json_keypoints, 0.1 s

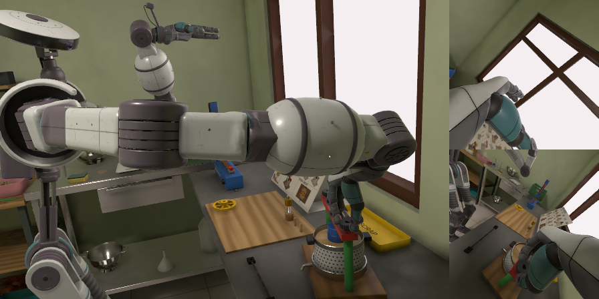R 640 -620 218, 1 0 -100, 16 99 0, 30, tips 21 31 153, 34 80 155, 9 83 154. L 610 95 720, 71 -68 -17, -69 -72 3, 119, tips 21 14 152, 30 -130 154, 6 -130 154. Base. Camera 109 -1245 631, 35 90 -26, 92 -38 -11
{"right": {"points": [639.5, -619.9, 337.8, 636.2, -644.6, 217.8, 644.1, -595.3, 217.8], "thumb": [21.4, 30.8, 152.9], "index": [34.1, 79.6, 155.0], "middle": [9.5, 82.8, 154.0]}, "left": {"points": [525.4, 177.3, 740.9, 562.3, 44.9, 722.2, 658.5, 145.3, 718.5], "thumb": [21.4, 13.5, 151.9], "index": [29.9, -129.6, 153.6], "middle": [5.8, -130.1, 154.5]}, "base": [0.0, 0.0, 0.000]}

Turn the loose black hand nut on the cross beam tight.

{"right": {"points": [639.4, -620.9, 337.7, 637.5, -637.0, 217.7, 642.7, -605.1, 217.7], "thumb": [22.4, 45.9, 149.8], "index": [33.0, 74.2, 152.9], "middle": [8.4, 74.6, 152.0]}, "left": {"points": [525.2, 176.9, 741.0, 562.1, 44.5, 722.3, 658.2, 144.9, 718.6], "thumb": [21.3, 13.5, 151.9], "index": [29.9, -129.5, 153.6], "middle": [5.8, -130.0, 154.5]}, "base": [-0.1, 0.0, 0.000]}
